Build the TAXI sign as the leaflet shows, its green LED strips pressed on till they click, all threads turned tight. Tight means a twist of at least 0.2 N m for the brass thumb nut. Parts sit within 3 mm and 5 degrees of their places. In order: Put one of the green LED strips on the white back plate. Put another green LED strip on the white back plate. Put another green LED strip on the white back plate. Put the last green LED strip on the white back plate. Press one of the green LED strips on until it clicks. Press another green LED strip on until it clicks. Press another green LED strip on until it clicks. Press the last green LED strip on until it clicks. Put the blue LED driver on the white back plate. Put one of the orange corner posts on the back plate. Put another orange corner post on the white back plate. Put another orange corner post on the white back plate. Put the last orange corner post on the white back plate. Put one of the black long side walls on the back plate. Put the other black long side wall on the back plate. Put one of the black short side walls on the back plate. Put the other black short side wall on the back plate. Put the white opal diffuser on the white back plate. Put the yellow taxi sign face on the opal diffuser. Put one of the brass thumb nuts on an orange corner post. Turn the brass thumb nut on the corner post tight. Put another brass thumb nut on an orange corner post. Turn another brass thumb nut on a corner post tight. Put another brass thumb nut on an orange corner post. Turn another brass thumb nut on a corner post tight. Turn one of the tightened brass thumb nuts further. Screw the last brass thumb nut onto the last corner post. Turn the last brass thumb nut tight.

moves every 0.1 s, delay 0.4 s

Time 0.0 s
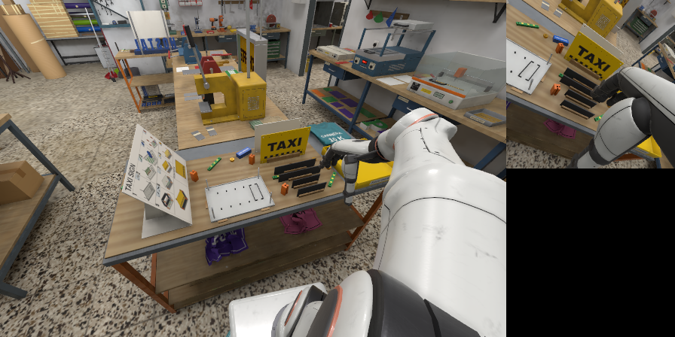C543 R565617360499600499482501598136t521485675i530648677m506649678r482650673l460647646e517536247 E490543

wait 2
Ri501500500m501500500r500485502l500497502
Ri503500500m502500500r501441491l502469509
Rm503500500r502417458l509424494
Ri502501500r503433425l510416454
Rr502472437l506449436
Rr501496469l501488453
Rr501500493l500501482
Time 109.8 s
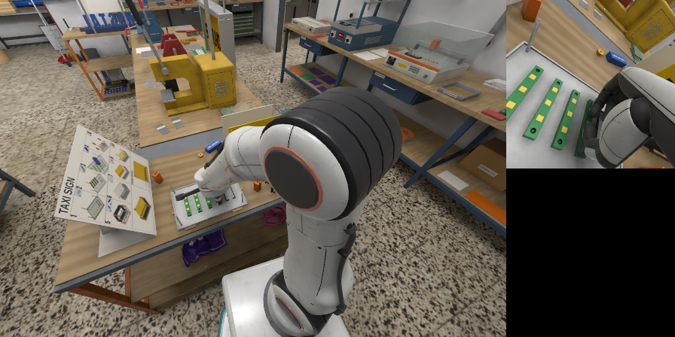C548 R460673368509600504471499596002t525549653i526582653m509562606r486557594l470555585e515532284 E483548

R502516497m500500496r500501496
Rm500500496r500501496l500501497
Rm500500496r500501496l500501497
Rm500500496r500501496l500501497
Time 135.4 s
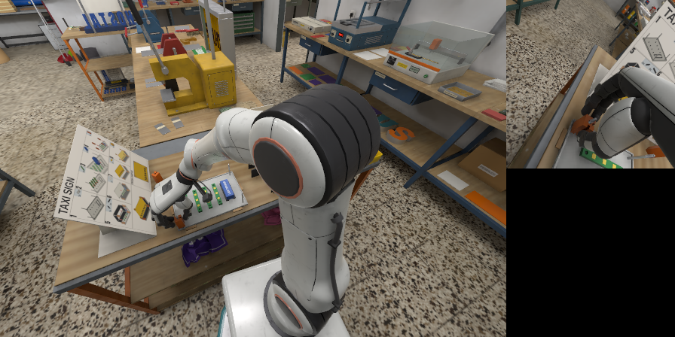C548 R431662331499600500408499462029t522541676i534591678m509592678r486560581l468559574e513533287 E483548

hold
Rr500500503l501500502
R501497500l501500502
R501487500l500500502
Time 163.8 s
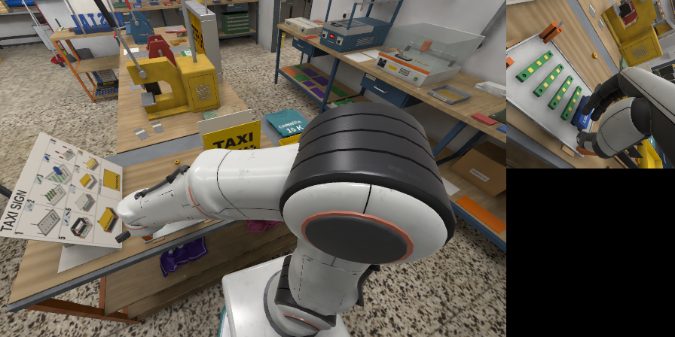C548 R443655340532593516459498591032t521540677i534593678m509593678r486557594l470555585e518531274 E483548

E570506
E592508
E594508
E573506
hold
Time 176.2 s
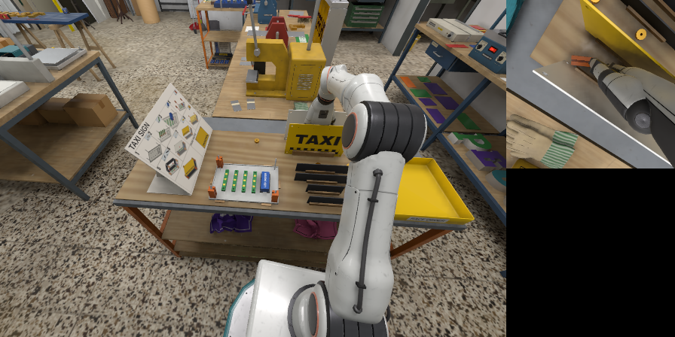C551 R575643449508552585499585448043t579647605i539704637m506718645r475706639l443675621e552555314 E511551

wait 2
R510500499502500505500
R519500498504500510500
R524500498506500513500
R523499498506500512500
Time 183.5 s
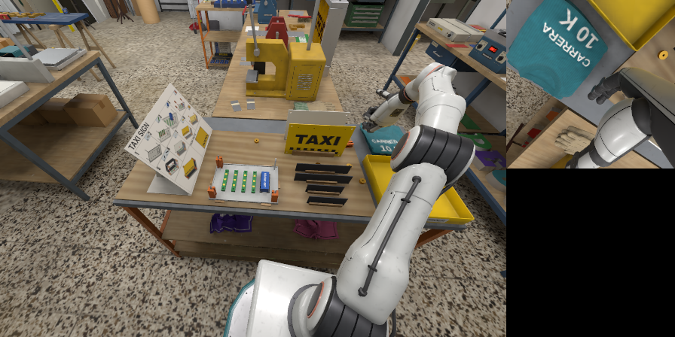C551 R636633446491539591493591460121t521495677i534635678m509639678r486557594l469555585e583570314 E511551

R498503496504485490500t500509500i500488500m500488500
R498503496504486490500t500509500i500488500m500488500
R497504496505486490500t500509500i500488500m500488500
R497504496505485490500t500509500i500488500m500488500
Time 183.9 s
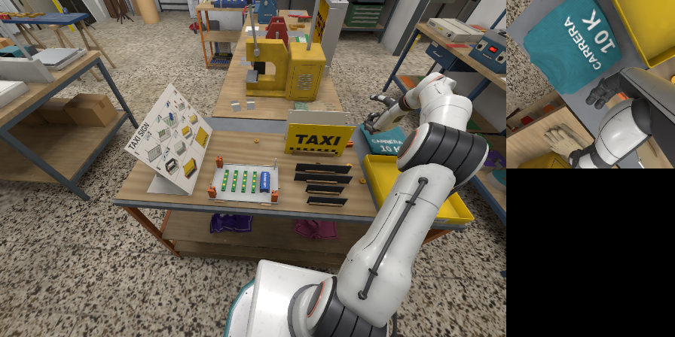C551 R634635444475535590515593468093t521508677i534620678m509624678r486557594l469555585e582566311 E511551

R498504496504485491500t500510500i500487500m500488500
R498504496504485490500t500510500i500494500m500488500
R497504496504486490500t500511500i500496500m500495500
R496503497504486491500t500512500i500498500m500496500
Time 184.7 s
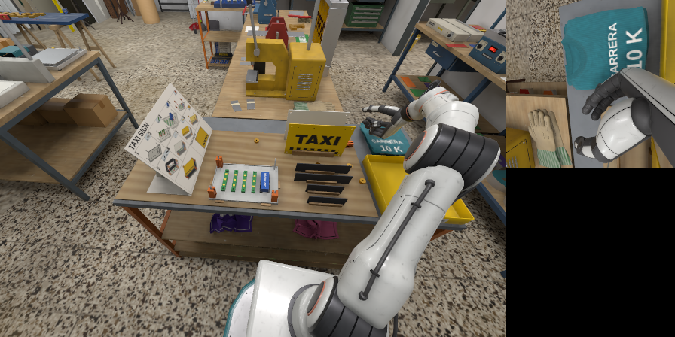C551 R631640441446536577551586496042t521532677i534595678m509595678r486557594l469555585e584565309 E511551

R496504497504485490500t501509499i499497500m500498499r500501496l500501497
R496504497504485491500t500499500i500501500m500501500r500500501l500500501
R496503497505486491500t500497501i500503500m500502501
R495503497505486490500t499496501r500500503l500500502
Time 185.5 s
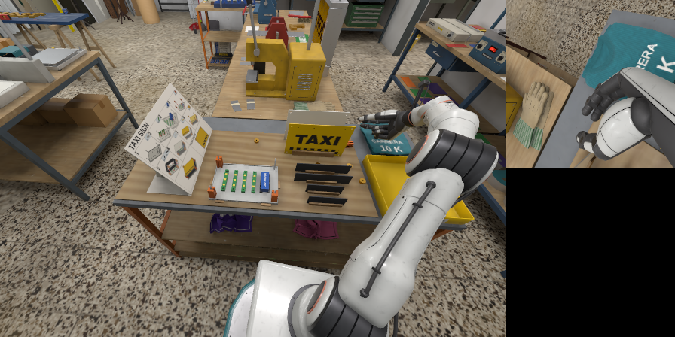C551 R627644438428545553567566535032t522540676i533593678m509593678r486557594l470555585e588569310 E511551

R495503497505486491500
R495503497505486491500
R495502497504485491500
R494502497504485491500
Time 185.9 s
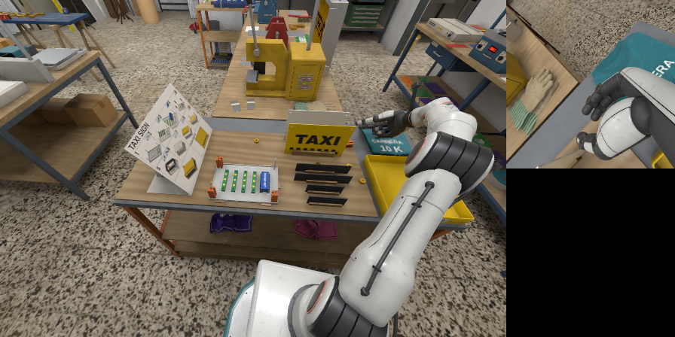C551 R625646436425553539565553554033t521539676i533594678m509593678r486557594l470556585e589571311 E511551

R494503497505486491500
R495503497505486490500
R494502497505485490500
R494502497504485491500
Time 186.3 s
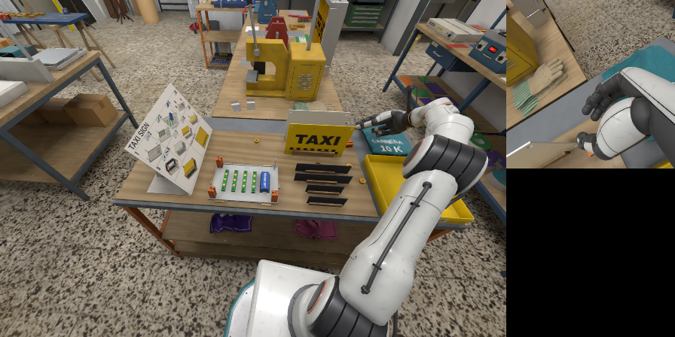C551 R623648435426562526557539572033t521539676i533594678m509593678r486557594l470556585e590574312 E511551

R494503497504485491500
R494503497505485491500
R493502497505485490500
R493503497504486490500
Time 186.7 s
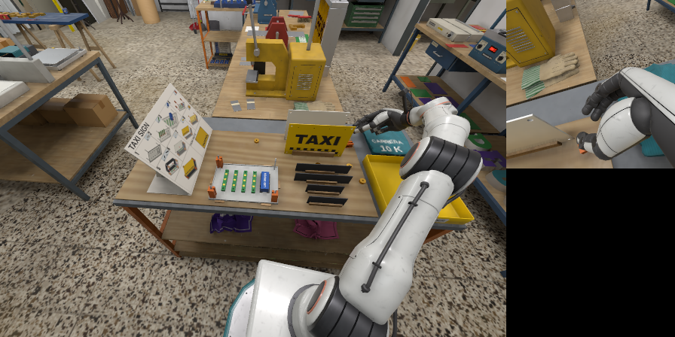C551 R621651433431571514544526586033t521539676i533594678m509593678r486557594l470556585e591576313 E511551

R493503497504486491500
R494504496505485491500
R494505496505485491500
R493508496504485490500
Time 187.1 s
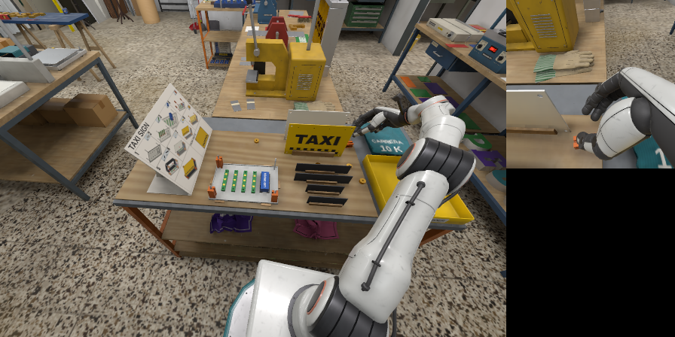C551 R619653432441580504526514596033t521539676i533594678m509593678r486557594l470556585e591578315 E511551

R493511496504486491500
R494514496503489493500
R496515497502492495500
R497510499
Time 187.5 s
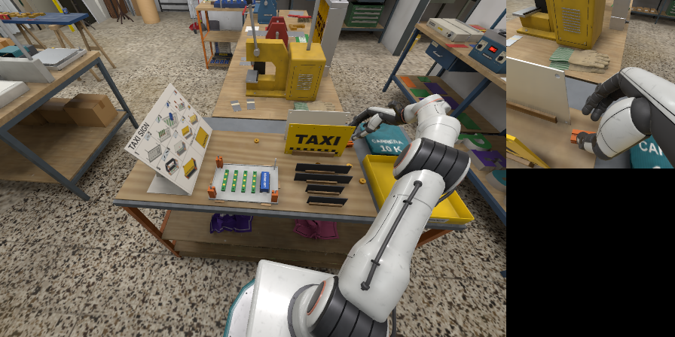C551 R617656430453588498505505600033t521539676i533594678m509593678r486557594l470556585e590579316 E511551

hold
hold
hold
R500508499
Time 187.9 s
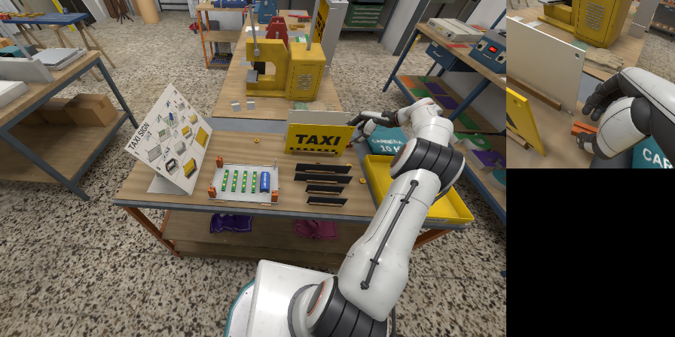C551 R616663429462592495489501599033t521539676i533594678m509593678r486557594l470556585e589580317 E511551

R500516499
R500517499
R500510499501500500500
R500505499
hold
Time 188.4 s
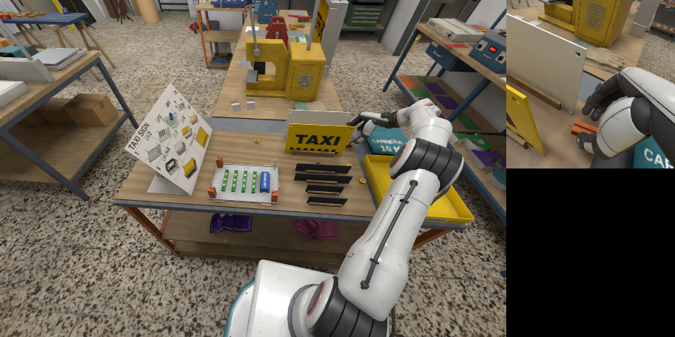C551 R616664429462592495490501599033t521539676i533594678m509593678r486557594l470556585e590581318 E511551

hold
Rm500501500
Rt500503500i500499500m500498500
Rt500505500i500496500m500496500
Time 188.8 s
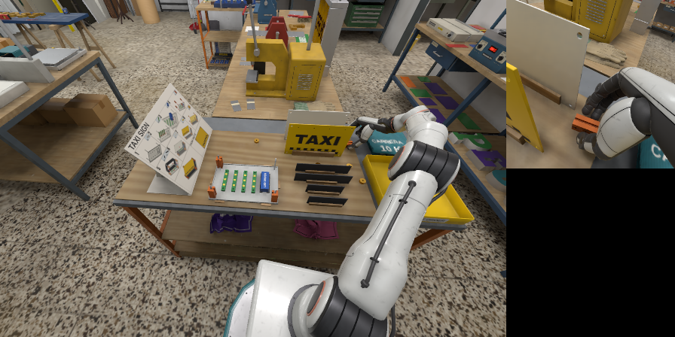C551 R616669429462592496490500599033t521539676i533594678m509593678r486557594l470556585e590584318 E511551

hold
Rt500504500i500496500m500495500
R499500498t500504500i500496500m500495500
Rt500504500i500496500m500495500
Rt500499500i500501500m500494500
Rt500505499i500499500m499497499r500500499l500500499
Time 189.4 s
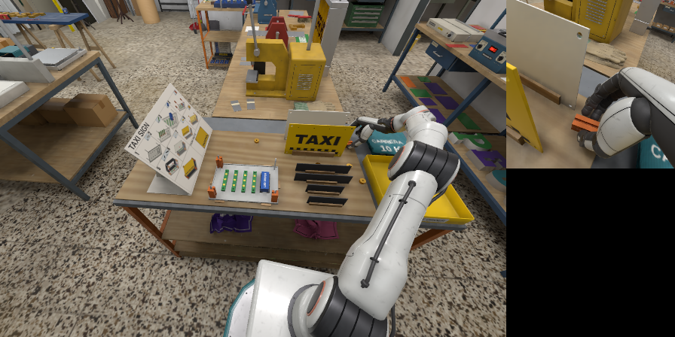C551 R616670429462592496490500599026t521543677i533590678m509591678r486557594l470556585e590584318 E511551

Rt501511497i499496499m499496498r500500496l500500497
Rt501516495i499493498m499494496l501500496
Rr500500496l501501496
Rt501514496i499492498m500492497r500500496l501501496
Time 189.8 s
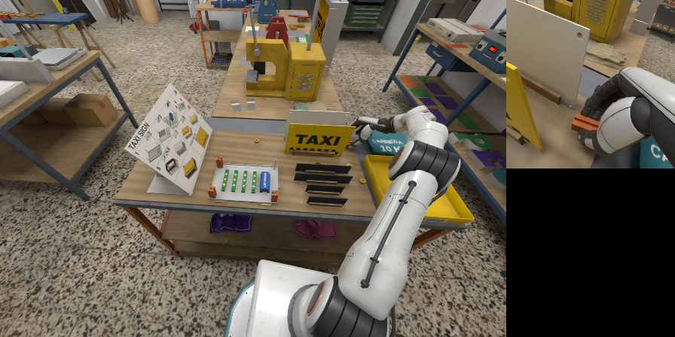C551 R616669429462592496490500599022t521545677i533588678m509588679r486557594l470556585e590583318 E511551

Rr500500496l501501497
Rr500501496l500501497
Ri499493498r500501496l500501497
R499497499
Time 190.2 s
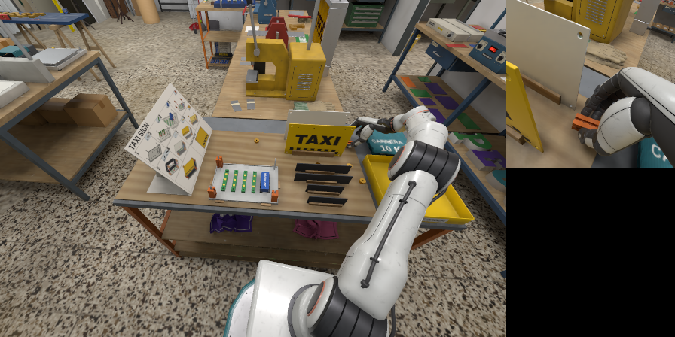C551 R616670429462592496490500599019t521547676i533588678m509588677r486557589l470556580e590583318 E511551

R499485499r499501496l500501497
R499470499t501512497i499494498m499494498l500501497
R500455499t501510497i499495498r499502498
R500447499m500495498r500502499l500501499
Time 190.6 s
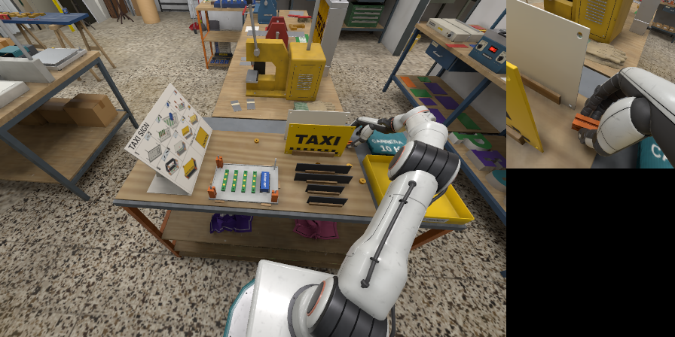C551 R616670429462592496490500599019t521547676i533587678m509587678r486558584l470558576e590583318 E511551

R499444499t501511497m500494498r500502499
R498444499t501513497i499494499r500502499
R499445500t501515496i499493498m499493497
R498445499t501514496
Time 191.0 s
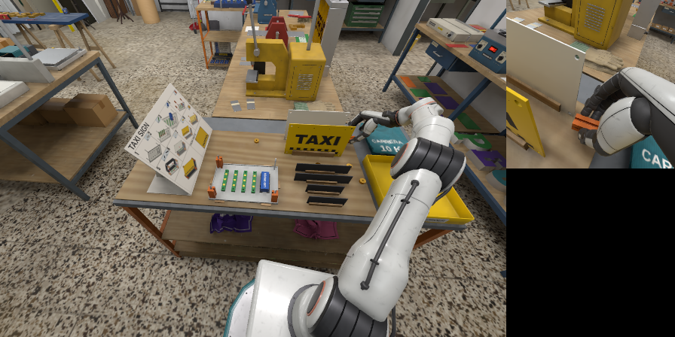C551 R616658429462592496490500599019t521547676i533587678m509587678r486559580l469559573e589579316 E511551

R491448496500499498500
R483452493500499496500
R475465490500500495500
R471482488500500494500
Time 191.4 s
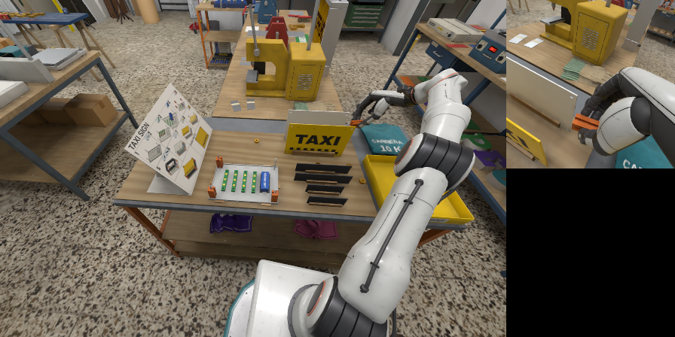C551 R616634429462593496490500599019t521547676i533587678m509587678r486561580l469560572e588575315 E511551

R468489487501499493500
R465492485501499491500
R458496482501500489500
R452498481501500488500
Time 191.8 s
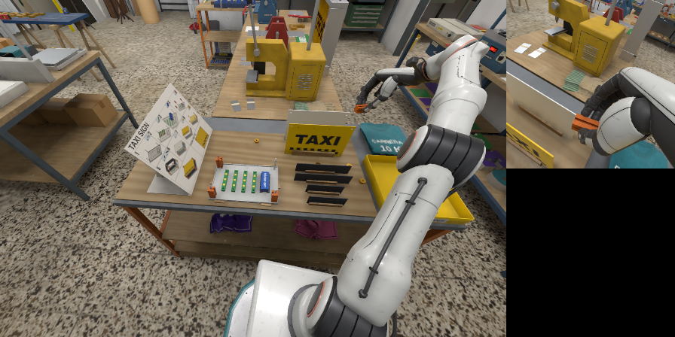C551 R610615427467594496490500599019t521547676i533587678m508587678r486561580l469560572e582565311 E511551

R448498479501500487500
R448499479501500487500
R445499478501500487500
R447499478501499487500
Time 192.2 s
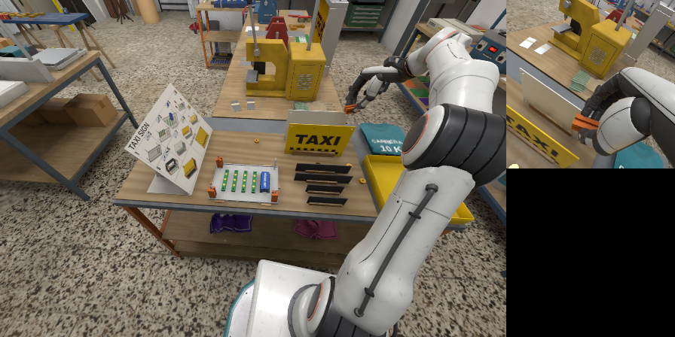C551 R596612421480598498489500599019t521547676i533587678m508587678r486561580l469560572e567547298 E511551

R448499478501499487500
R446499478500500487500
R446499478500500487500
R447500479501500487500
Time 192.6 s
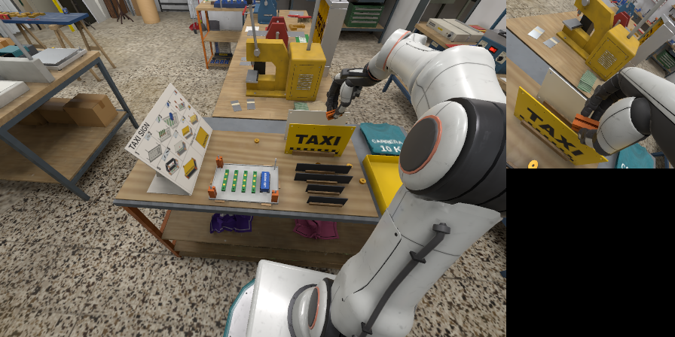C550 R574612412500600500490500600019t521547676i533587678m508587678r486561580l469560572e551535281 E511551

R448501479501500487500
R447504481500500486500
R448510484500500484500
R453518491501500483500
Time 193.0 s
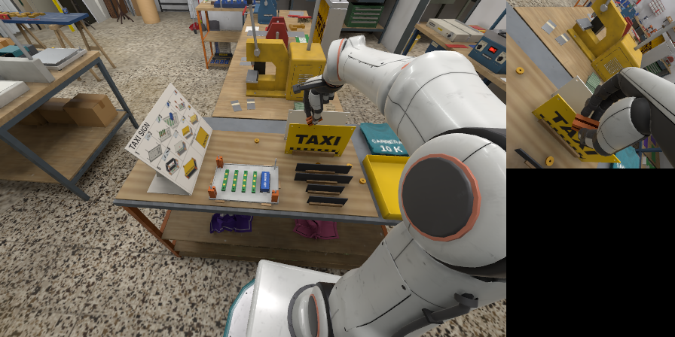C550 R552612402521598502490500599019t521547676i533587678m508587678r486561580l469560572e543531266 E511551

R460528500502500482500
R472537510501500483500
R483545519501500483500
R493548525501499484500
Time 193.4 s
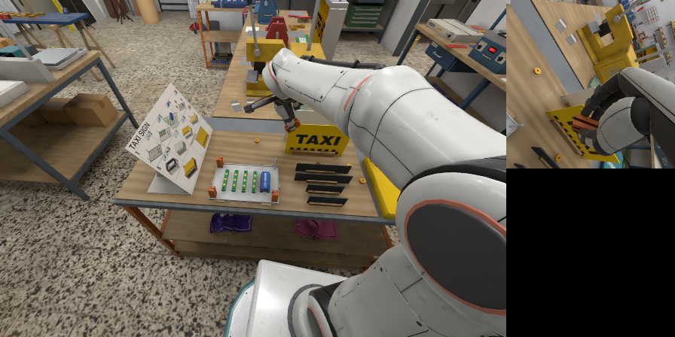C550 R530614395542591504490500599019t521547676i533587678m508587678r486561580l469560572e540530262 E511551

R501549527501499486500
R506547527502500487500
R507547527502500487500
R505542523502499489500
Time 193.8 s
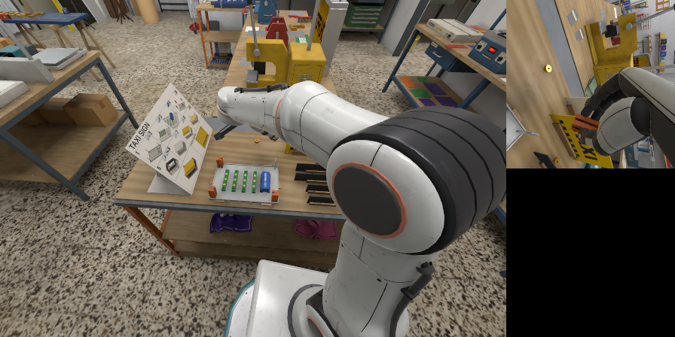C550 R517628398565576507490500599019t521547676i533587678m508587678r486561580l469560572e529535278 E511551

R505536517501499492500
R505528510501499495500
R504523506
R503517503501499499500
